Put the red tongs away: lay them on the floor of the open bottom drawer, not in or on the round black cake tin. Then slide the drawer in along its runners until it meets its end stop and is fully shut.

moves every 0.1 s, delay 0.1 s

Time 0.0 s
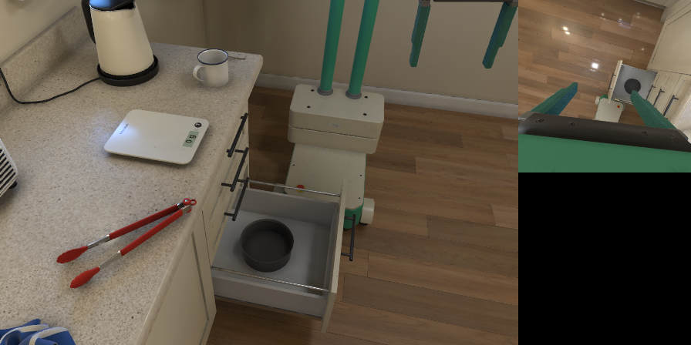C545 R597605430504600495401505511128e662550501

hold
R497501498499501501500
R492504495497502503497
R483508491493503506500
R474512487490505509496
R466515483488506511500e506526497
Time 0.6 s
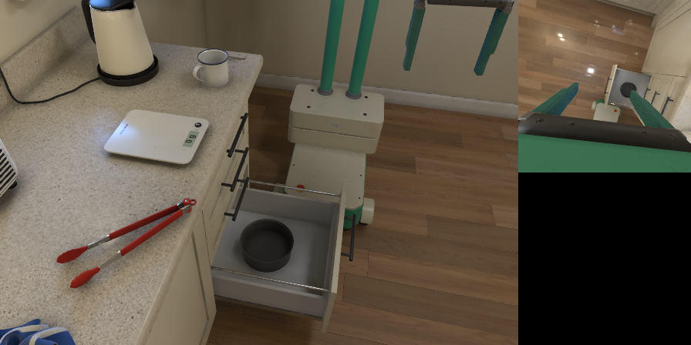C545 R590608426495599485401498516121e664557500

R460516480486507511496e504529495
R455517479486508511500e501533491
R451518478487509511496e497535486
R449518478488509510500e492533482
R448517479489508508496e487529479
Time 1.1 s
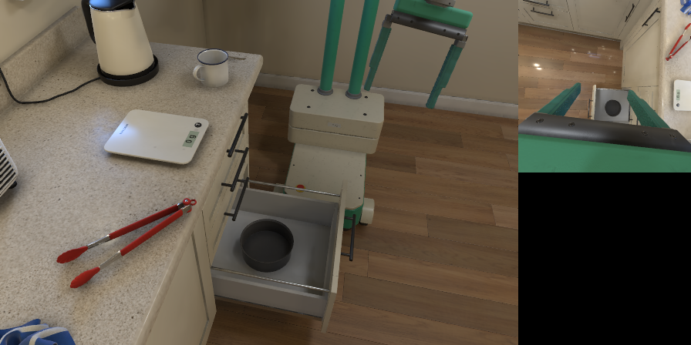C545 R565617415473590465407485533113e663573493

R447516480490508506500e482525475
R447516481491508505496e478522473
R447515481493507504500e474517472
R447515482494507502496
R447514482495507501500
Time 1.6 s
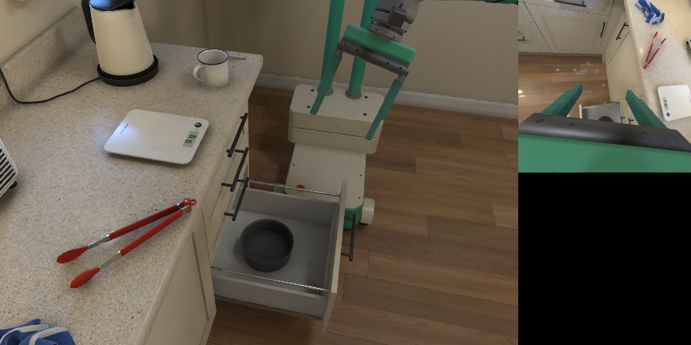C545 R537626405461582458414484548101e650583478

R448515482495506500496
R448514482495506500500
R448514483495506500496e461506474
R448514483496506500500
R447514483496506499496
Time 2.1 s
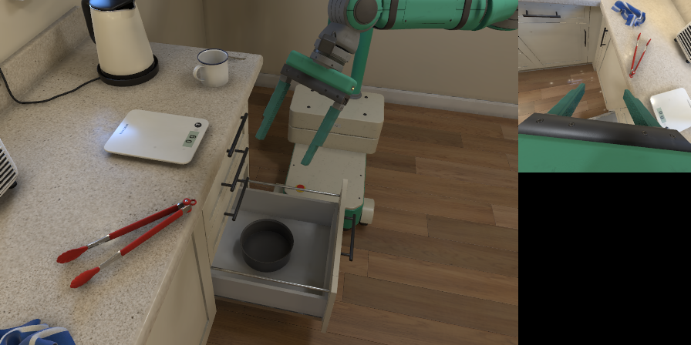C545 R508634395456579457420488559093e628588463

R447515482495507500500
R448514482495507500496
R448514483495506500500e455507485
R447514483495506500496e453505486
R448514482496506500500
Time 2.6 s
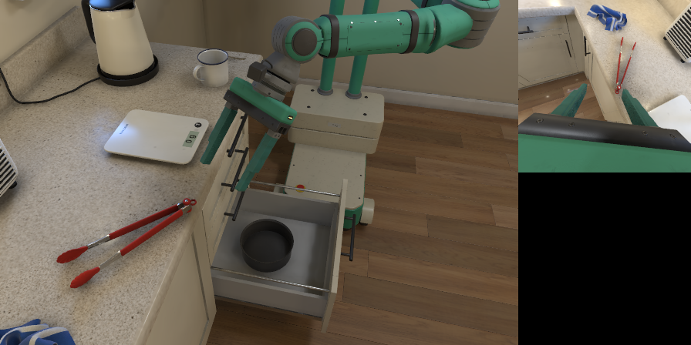C545 R480641386451576457428493569081e604592454

R448515482496506500496
R449514483495506500500
R450514484495506499500
R459511486496505499500
R471507490497503500500
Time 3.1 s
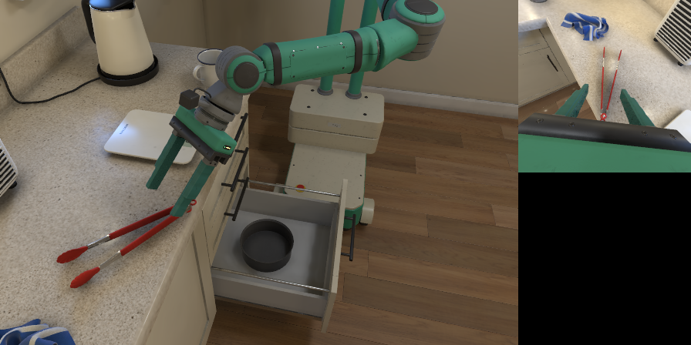C545 R453649377447574458437499577077e577597451

R485503494498502501500
hold
R499500499499500500500
R498500501
hold
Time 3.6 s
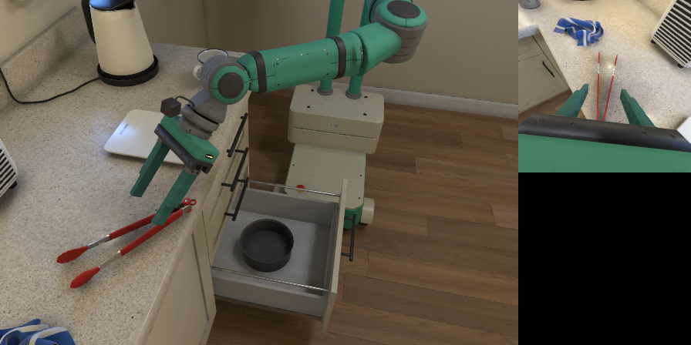C545 R449650376446573457438500578077e573598451

R500500500500500500495
R499503498
R497508495500499500492e494501500
R493515493e488504501
R489521490e481509503
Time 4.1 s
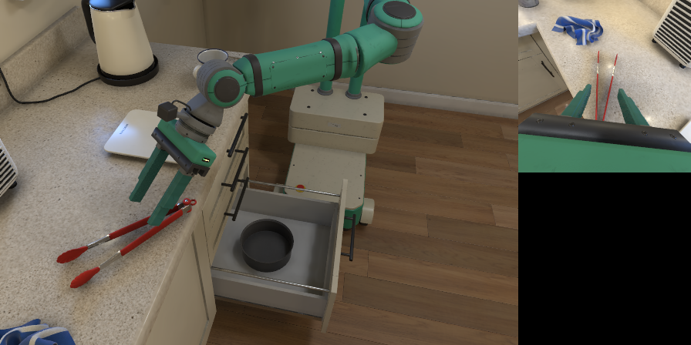C545 R447653374447573457437500578064e570598451

R488523491
R491519493
R495515496
R496512497
R498508498
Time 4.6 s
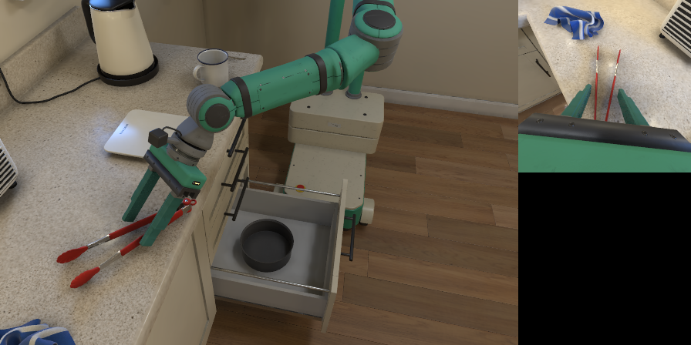C545 R443663370447573457437500578064e563604452

R499504500
R500500502
R501500499500499500460
R501500499500500500460
R500500499500500500460
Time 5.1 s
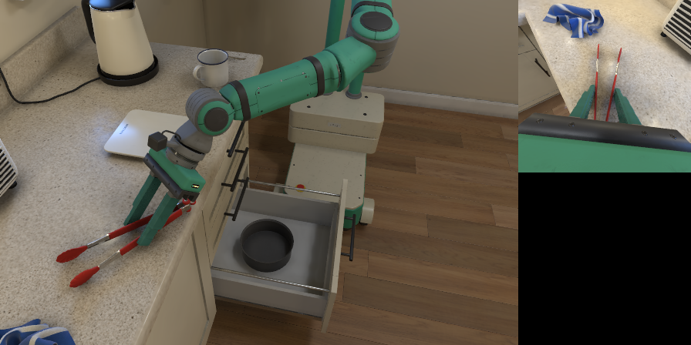C545 R442664371447573457437500578025e562604453

R501500498500500500490
R500500499500500500494
R500497500500500500492
R499492502500500500494
R499483501500500500494
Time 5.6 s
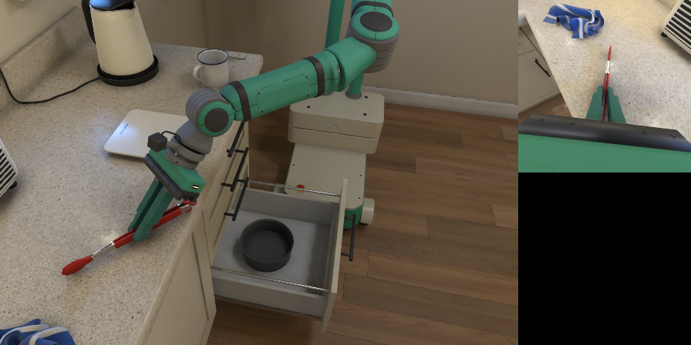C545 R443663371447573457437500578011e562604453

R499476500500500500494
R500475499
R501482500
R500490500
hold
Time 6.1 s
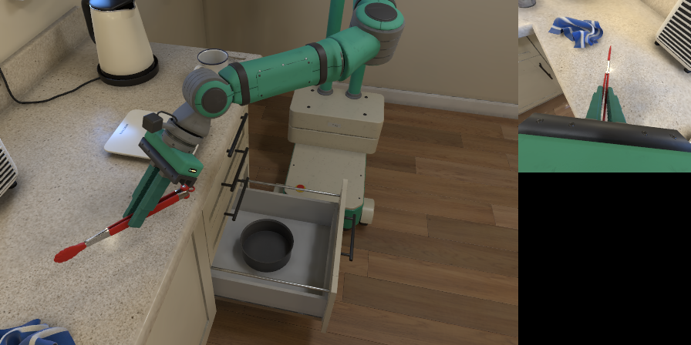C545 R443653371447573457437500578011e563599452

hold
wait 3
R508499503499499501500e514498498
R519498506498498503500e530500497
R534497510497495504500
R545499514497491504500
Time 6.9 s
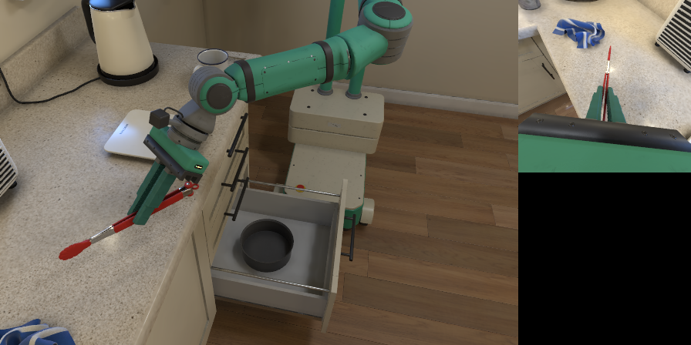C545 R449653372446570454435500576011e575599451

R551502516497486503500
R551506518498483502500
R551511519499482501500
R550517520499483501500
R547524521500486500500
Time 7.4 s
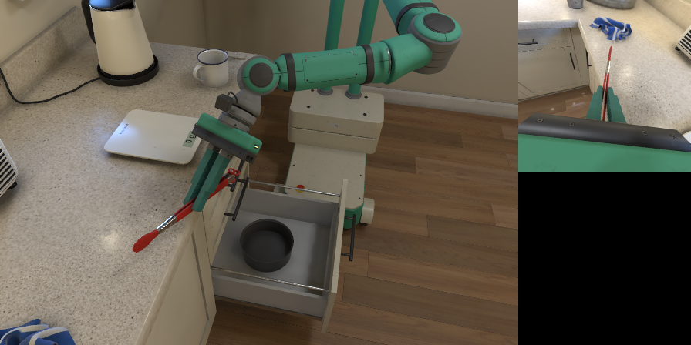C545 R476656382459565437416500555011e600609456

R544529522500489500500
R539534523500492500500
R535538524501495499500
R532541524501497499500
R529541524501498500500
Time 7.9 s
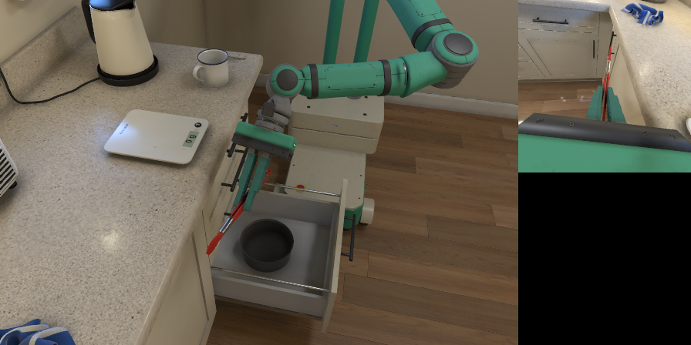C545 R498673394469565431409500541011e616624466

R527542525
R526544526502499499500
R524544526
R523544525502500499500
R522544526502500499500
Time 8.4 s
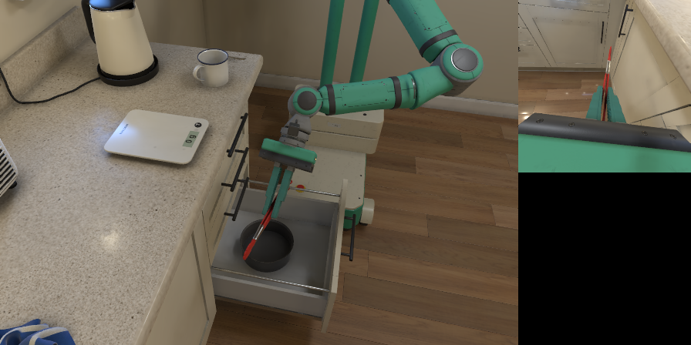C545 R512697408470567432408499539011e628638479

R522545527502499499500
R521545526502499499500e512523527
R522546524503498498500e510522527
R521546525503497498500
R520545526503496498500
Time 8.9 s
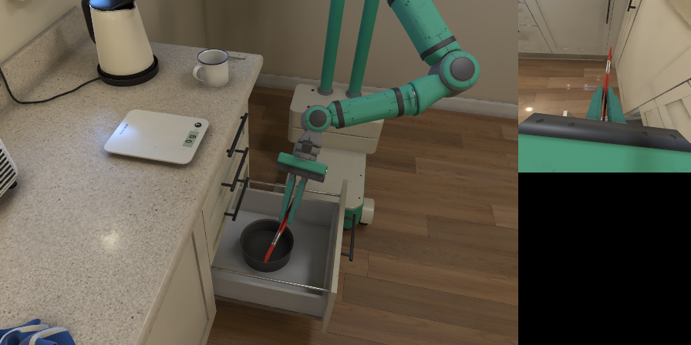C545 R524722422473570434407500537011e634650494

R520545527503494498500
R520546528503493498500
R519546528504493499500e499523528
R520545528505492499500e497522529
R521545529505490498500
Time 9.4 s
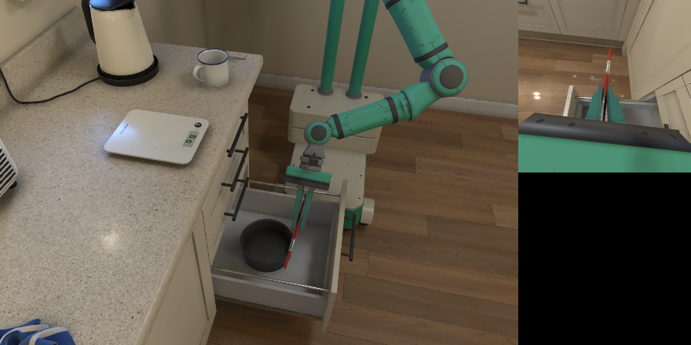C545 R535747437483575436403500526011e634662508

R520545529505489498500
R520544528506488499500
R519541526506488499500e491518523
R515532520505490500500e492514520
R509520514504493500500
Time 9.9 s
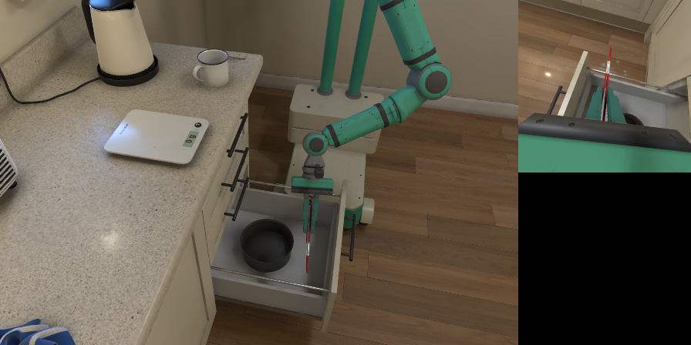C545 R545771452497581442400500505011e630671521

R505509507503496500500
hold
R501500499
R501500499499500500500
hold
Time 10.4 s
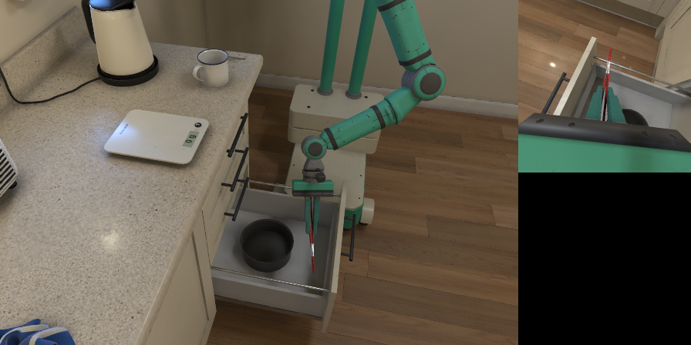C545 R547775454500583445400500500011e629672522

R500499500
R500500501
R501506503
R501515507500501500500
R502527515501501500500
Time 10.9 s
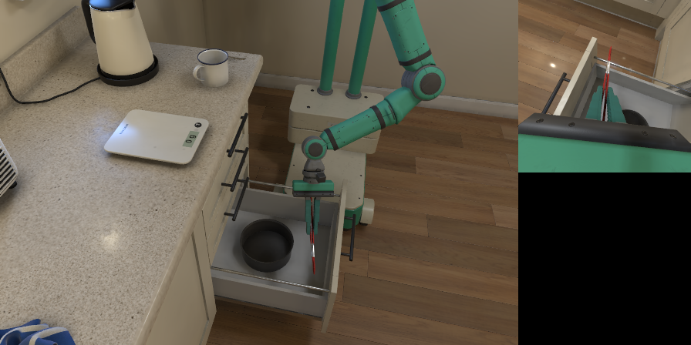C545 R548777455500583444400500500011e629673522

R503537520501501500500e491510511
R504543521502501500500e488512513
R505545521502501500500e486512512
R505545522502502500500e484512511
R505545523e482512512
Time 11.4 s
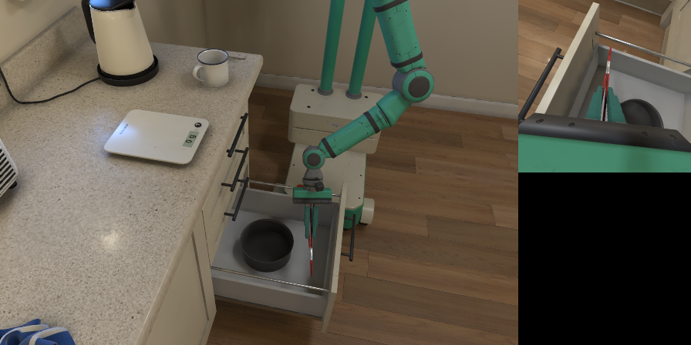C545 R549799466499584446400500503011e621679528

R505546523502501500500e478514517
R504546523502501500500e475516521
R503545523502502500500e471515520
R504543524502502500500
R503538520502501500500
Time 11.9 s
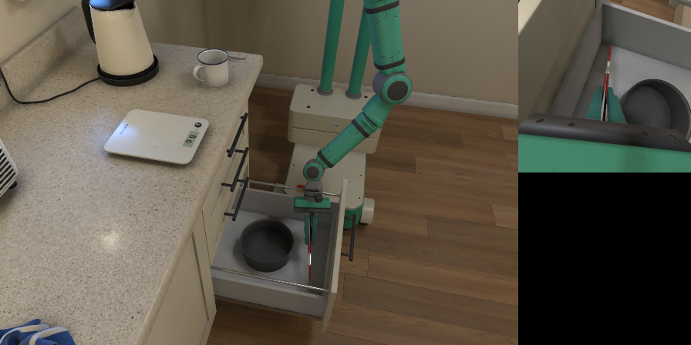C545 R552824478497586449400500506011e607687538

R502532514502501499500
R501527509503501499500
R501523506504500500500
R501519504503499500500
R501517503504499499500
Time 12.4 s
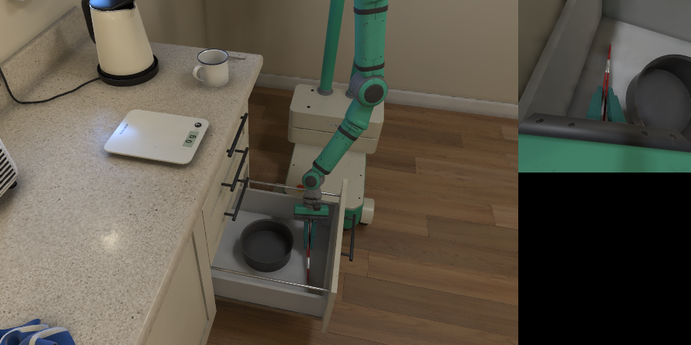C545 R553840484496588452400499507012e590691541

R501513502
R501509503
R501506503
R501504502501500500540
R501503501501500500540
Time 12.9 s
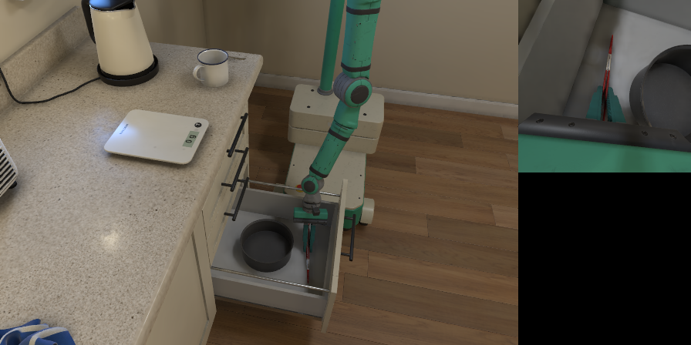C545 R553845485497589454400500507015e581692542

R501501500501500500526
hold
R500500499
hold
hold
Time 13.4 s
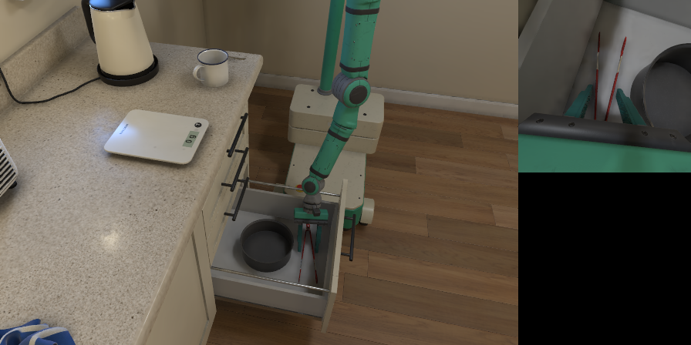C545 R553846485496589455400500507057e580692541

hold
R500496497500499500500
R500492498501499500500e518500507
R501491500e522499506
R500490501501500500500e522498501
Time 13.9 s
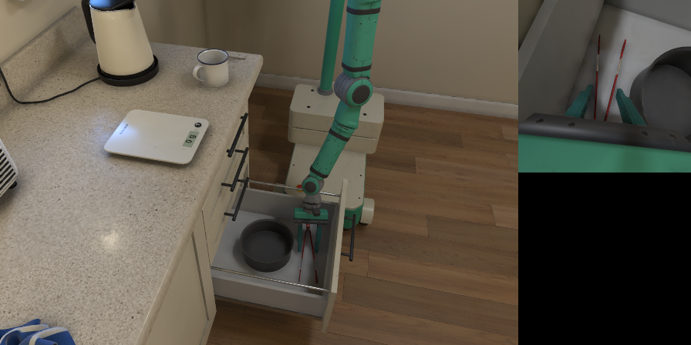C545 R553844484497589455400500506057e586692543

R500482498502499500500
R499471497505497501500
R500463497507496501492
R499456496509495501500e548483481
R499451494510494502483e544481480
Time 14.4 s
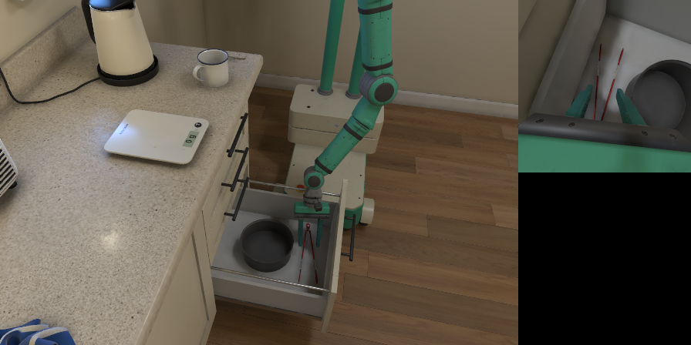C545 R553829484499592462400499501049e610686536

R500450493512492503500e540479479
R501450493513491504491e534479479
R502452494514490505500e530480482
R504454495514489505492e527481486
R506458498514489506500e525482490
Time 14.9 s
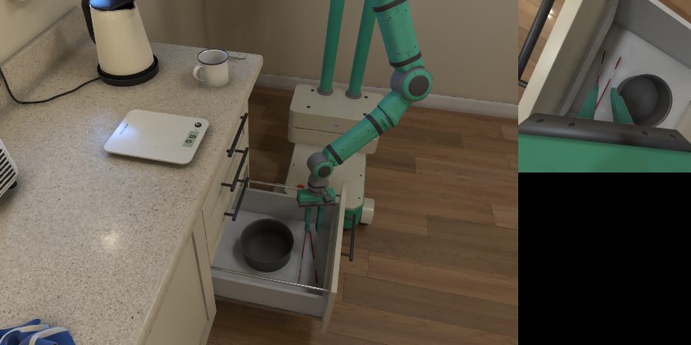C545 R554803481497599484401494484021e628675527

R508461501514489506493e524483493
R511464502514489507500e524483497
R514467504514489508500
R518469506513489508500
R523472508513490509500
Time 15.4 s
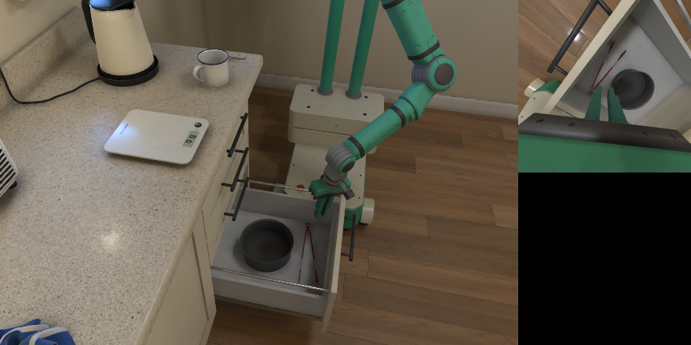C545 R560783484485599507408489463014e642665528

R530479512513491511500
R537487514513492512500e526483521
R543496515513493512500e520488522
R545504515513493511500e512494518
R543514516514493510500
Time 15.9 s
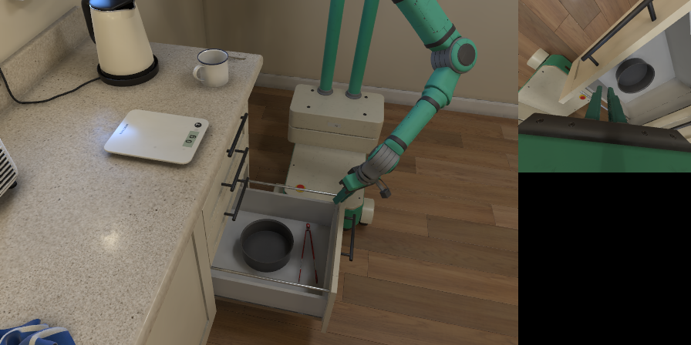C545 R579776492463589526418482446014e655658538

R538522518514492508500
R530531518514491506500
R521539517514490504500
R511543516513489502500
R505541514510490500500
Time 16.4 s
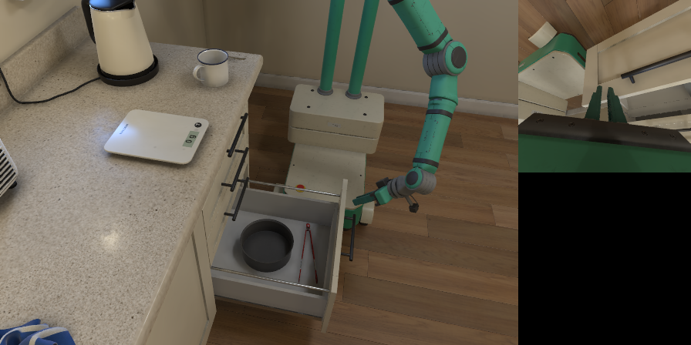C545 R595791502446574540431488428014e643668537

R501532510507493499500
R499520506504495498500
R500509503
R501503501
hold
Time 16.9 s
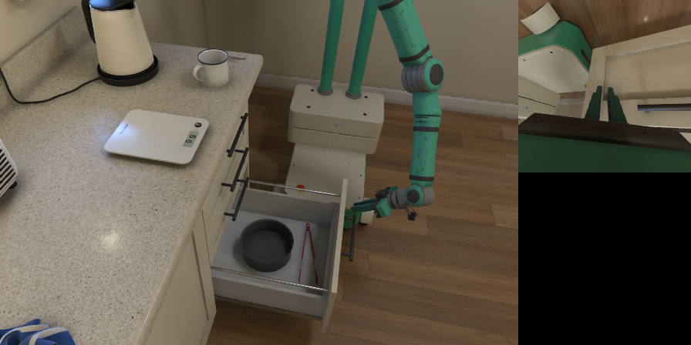C545 R596803506442571541439496421014e633674533

hold
R495498500
R490497502
R486495503e506498505
R483494504
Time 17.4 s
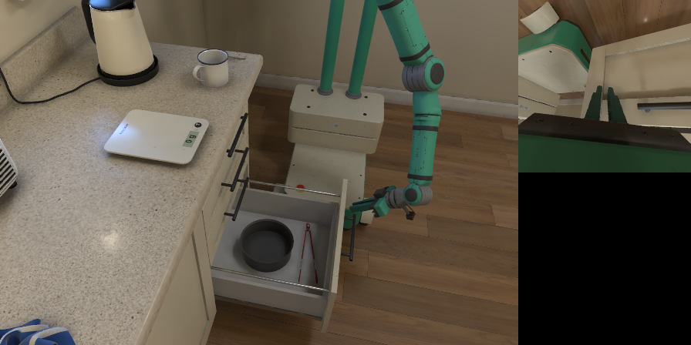C545 R593803506442571540439496421014e635673535

R479494505
R476496505
R464496508
R456497509
R449498511e490507503
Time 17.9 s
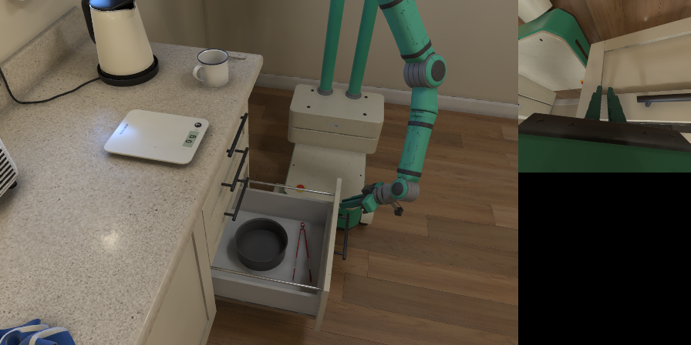C545 R580801509444572540439497421013e635674540

R446498512e488507501
R446498511
R447498511501500502500
R446498511
R446498511
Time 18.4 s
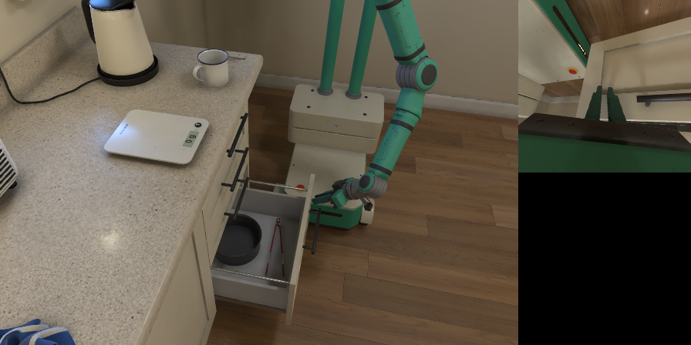C545 R553801515444572541439497421013e628679541

R446498511
R446498511
R446499511
R446499511
R447499511
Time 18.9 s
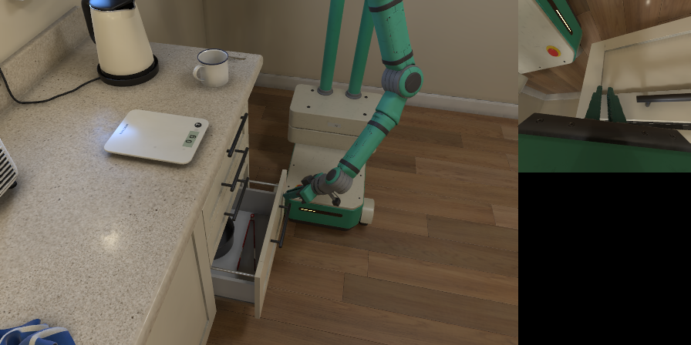C545 R526801521443571541439497421013e616684540

R448498510
R452498509
R458498508
R467499506
R474499505
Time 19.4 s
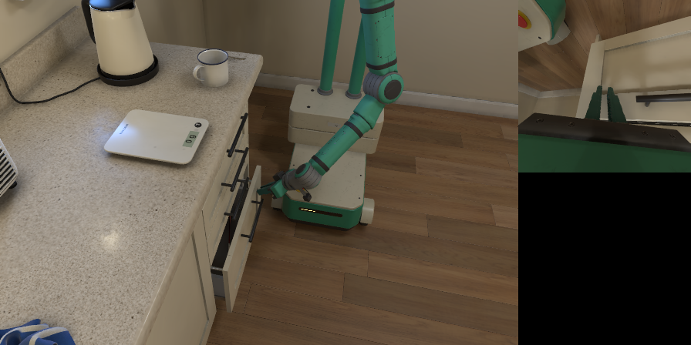C545 R502801526443571541439497421013e603689540

R479499504
R481499504
R485499503
R490499501
R494500501
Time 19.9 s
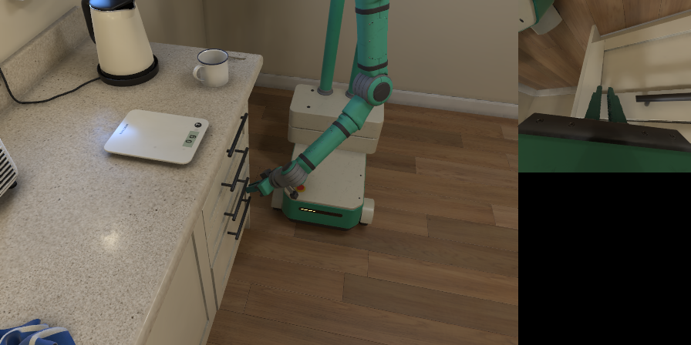C545 R493800528443571541439496421014e597690541

R495500501
R495500502
hold
hold
R502499500
R510496499500500501509e511498501
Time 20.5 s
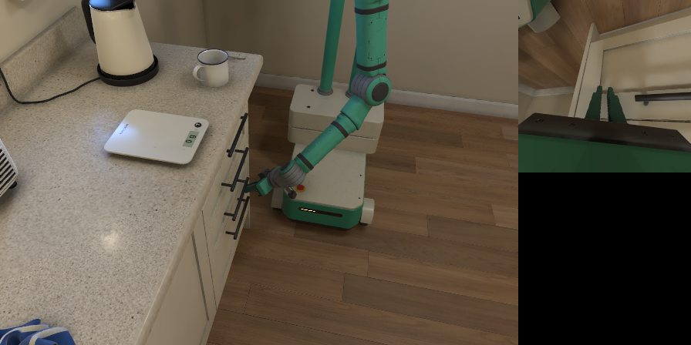C545 R492800528442571541439496421014e597690541

R526491495e526494498
R537486492500500500534e538489495
R544483490e543486494
R544480491501500500524e542484496
R543480491e540483498
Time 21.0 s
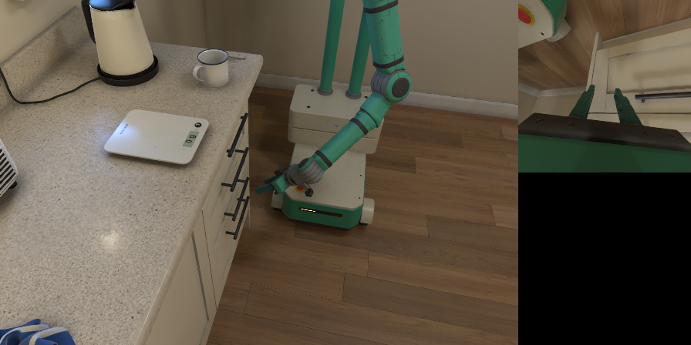C545 R511792524443571540440496420072e617684539

R539481491500501501508e535484500
R530486493
R519491496
R509495498501500500500
hold
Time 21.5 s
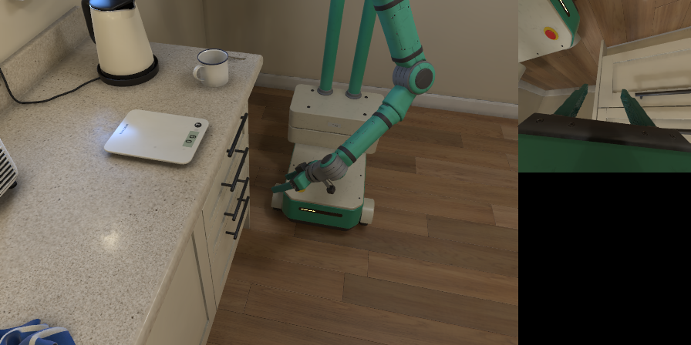C545 R525785521442571541439496421080e629678539

R500500500
hold
hold
hold
hold
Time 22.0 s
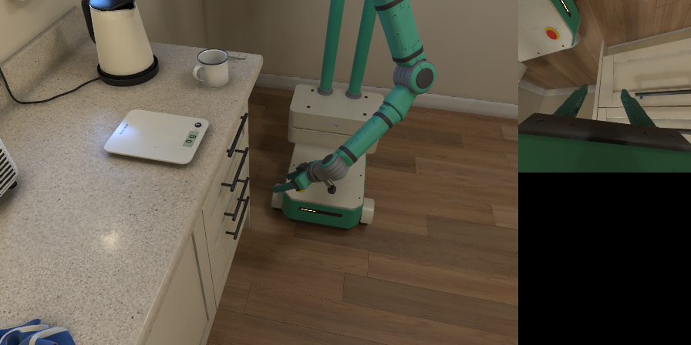C545 R525786521442571541439496421080e629678539

hold
hold
hold
hold
hold
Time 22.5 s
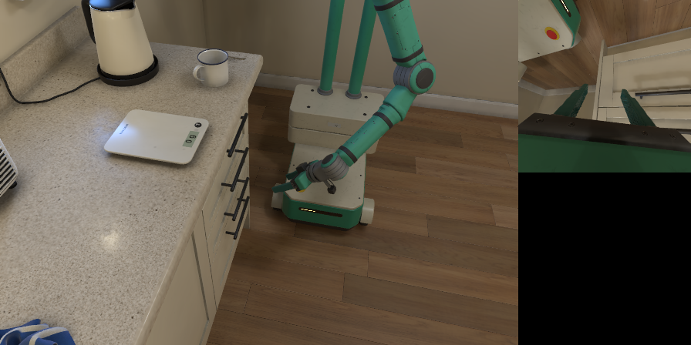C545 R525786521442571541439496421080e629678539

done
